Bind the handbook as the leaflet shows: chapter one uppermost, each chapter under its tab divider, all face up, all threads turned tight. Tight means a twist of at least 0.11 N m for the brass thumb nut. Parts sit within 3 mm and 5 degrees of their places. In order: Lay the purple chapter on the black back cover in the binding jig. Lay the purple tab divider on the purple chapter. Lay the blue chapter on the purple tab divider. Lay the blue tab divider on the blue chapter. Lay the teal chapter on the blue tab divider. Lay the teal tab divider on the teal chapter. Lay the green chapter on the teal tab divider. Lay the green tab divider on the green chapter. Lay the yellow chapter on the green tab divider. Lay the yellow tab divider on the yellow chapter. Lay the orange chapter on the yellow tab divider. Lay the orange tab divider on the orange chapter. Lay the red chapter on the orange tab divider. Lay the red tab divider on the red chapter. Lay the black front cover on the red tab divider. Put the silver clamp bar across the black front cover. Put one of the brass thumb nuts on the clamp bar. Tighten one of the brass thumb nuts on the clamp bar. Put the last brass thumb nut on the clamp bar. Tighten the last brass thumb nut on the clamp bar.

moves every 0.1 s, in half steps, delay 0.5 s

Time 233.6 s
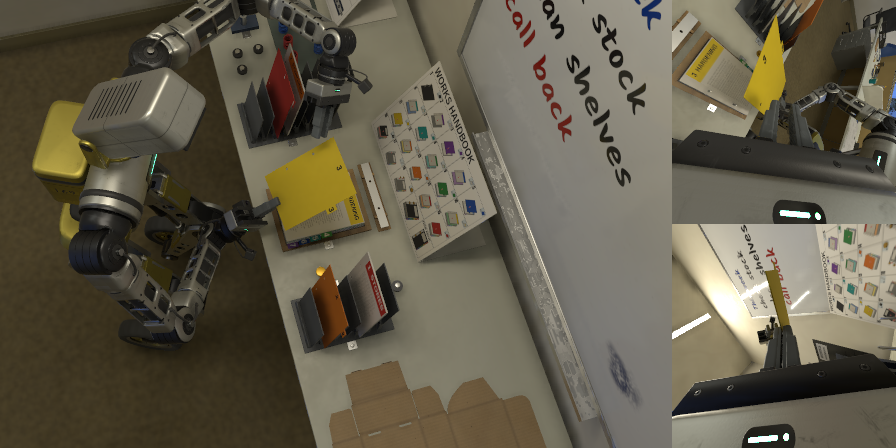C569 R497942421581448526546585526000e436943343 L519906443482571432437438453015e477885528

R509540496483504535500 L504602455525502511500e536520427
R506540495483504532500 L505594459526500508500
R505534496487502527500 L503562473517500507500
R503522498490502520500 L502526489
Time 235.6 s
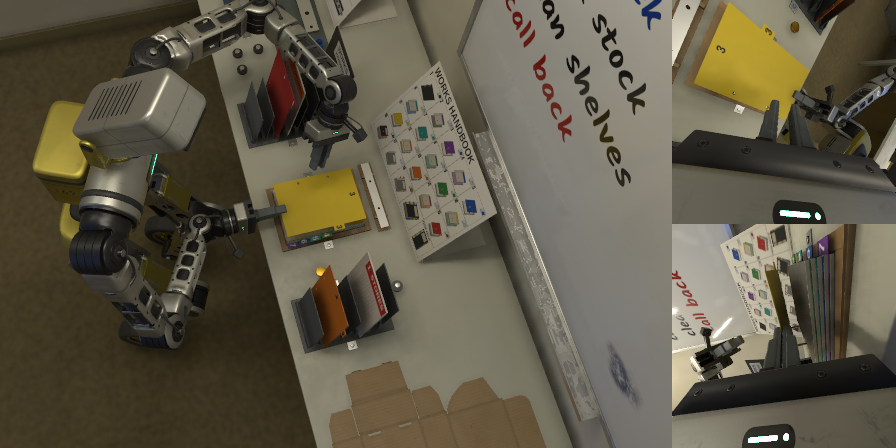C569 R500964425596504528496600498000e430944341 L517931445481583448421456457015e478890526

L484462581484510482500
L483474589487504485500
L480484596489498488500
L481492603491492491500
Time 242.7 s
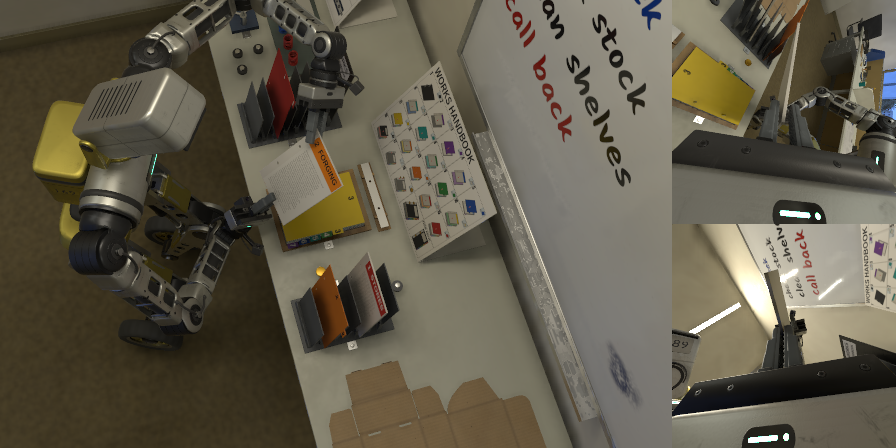C569 R494933422562424520566565539003e441942349 L515900441487561422434436461015e472883533

R513538498483504532500 L503578463521500509500
R513540498482504533500 L504596455525502511500
R510538497483504535500 L504604455527502513500
R510540497485504533500 L504604455527502513500
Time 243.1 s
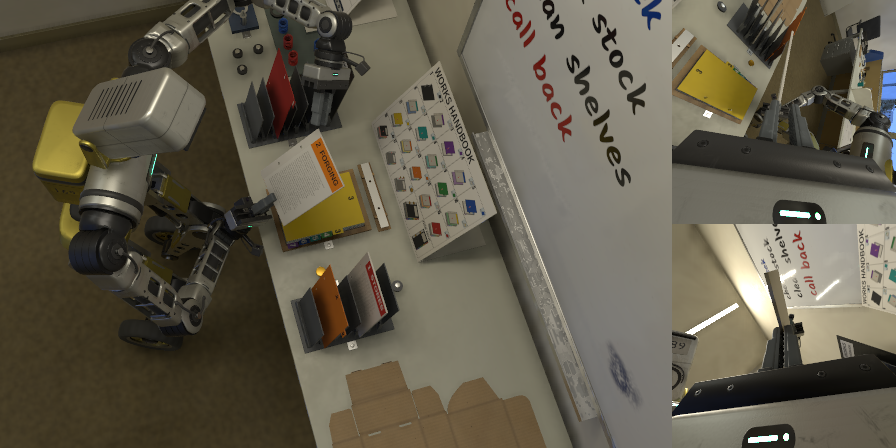C569 R495935422567429521562570536003e439942347 L518892449487562422434436461015e471881533

R510540497483504532500 L504602455527502510500e542514445
R509540496482504533500 L504602455527500510500
R508538497483504535500 L506600454527500510500
R509540496485504533500 L504602455525502511500
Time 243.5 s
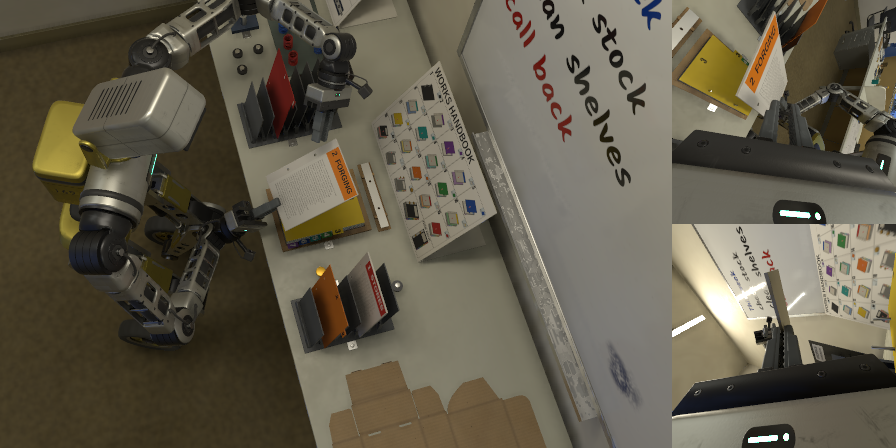C569 R497943421583451527543587524003e435943341 L519909442481572433438439451015e479885526

R508540497485502531500e497496492 L505596459524502510500
R506530498486502525500e504496495 L503564473517500507500
R503520498489502518500 L502526489
R502512499494502509500 L502506499
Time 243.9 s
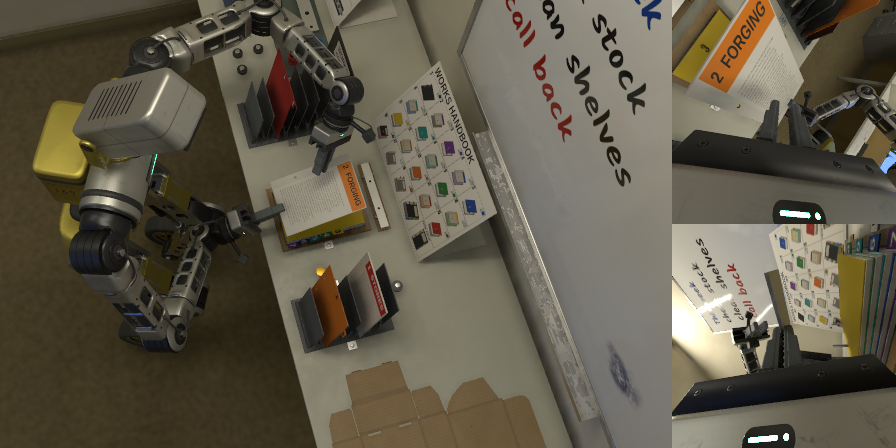C569 R500952420593478529520597511003e431943338 L520931432474582449443444440015e488889512

hold
L500500500
hold
R500498503 L501494494499500498500
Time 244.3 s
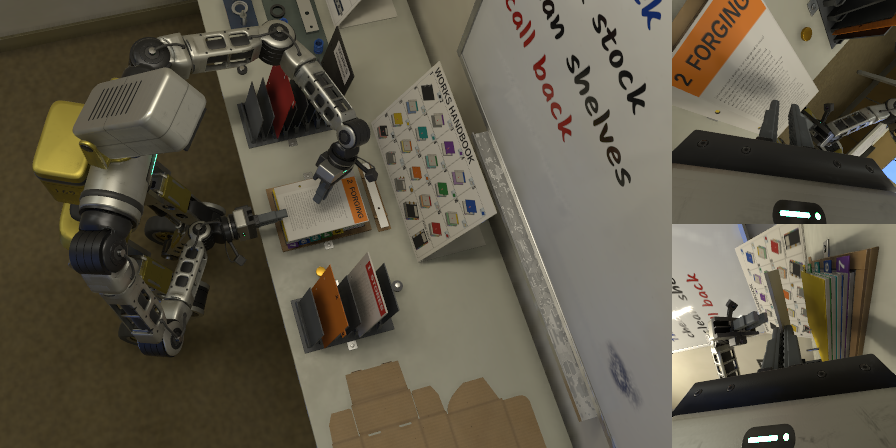C569 R501959420596501528499600500003e431942336 L521948424467586462446450433015e492894501

R496498515500498500500 L503470466492506489500
R492500526 L505442435485510476500
R492508523 L505430422480512470500e511472482
R495514514 L506432424478512469500
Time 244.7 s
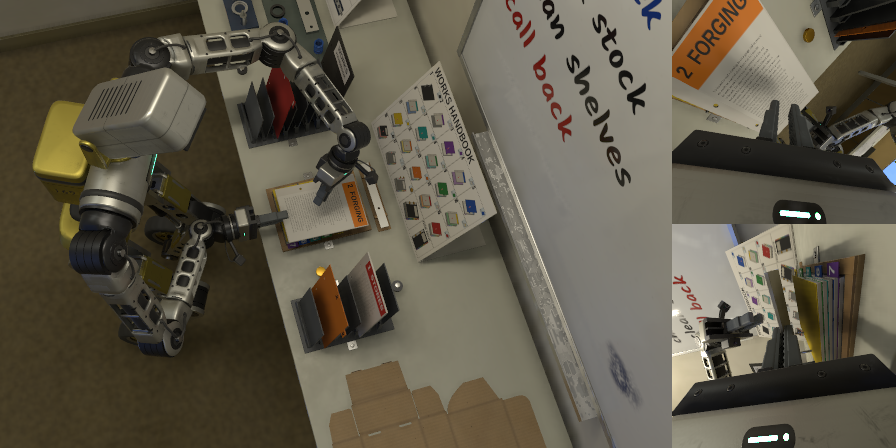C569 R501961420596504527496600498003e431942337 L521948424468587461446450433015e492894501

R497518507502498499500 L507442428478514469500
R500520503 L506450434479514471500
R500520500 L505460439479512471500
R500518500 L504466445476512470500
